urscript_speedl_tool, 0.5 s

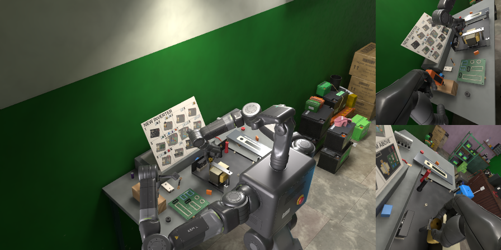R 118 1258 1465, -1 100 0, 85 0 52, 11, tips 12 28 124, 15 62 125, 6 45 63, -10 43 56, -22 42 51. L -137 1103 1074, 0 100 0, -3 0 -100, 20, tips 17 -22 107, 17 -72 108, 6 -43 74, -10 -40 66, -21 -39 59. Base. Camera 1375, 0 57 82, 100 1 0

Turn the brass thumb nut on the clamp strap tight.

speedl(in_tool([0.000, 0.001, -0.002, -0.01, 0.01, 0.01]), a=5) # right
rq_move(255) # right
set_thumb([0.003, 0.001, 0.000]) # right
set_index([0.000, 0.000, 0.000]) # right
set_middle([0.000, 0.000, 0.000]) # right
set_ring([0.000, 0.000, 0.000]) # right
set_little([0.000, 0.000, 0.000]) # right
speedl(in_tool([0.001, 0.000, -0.002, 0.00, 0.00, 0.00]), a=5) # left
rq_move(199) # left
set_thumb([0.000, 0.000, 0.000]) # left
set_index([0.000, 0.000, 0.000]) # left
set_middle([0.000, 0.000, 0.000]) # left
set_ring([0.000, 0.000, 0.000]) # left
set_little([0.000, 0.000, 0.000]) # left
set_base([0.000, 0.000, 0.000])
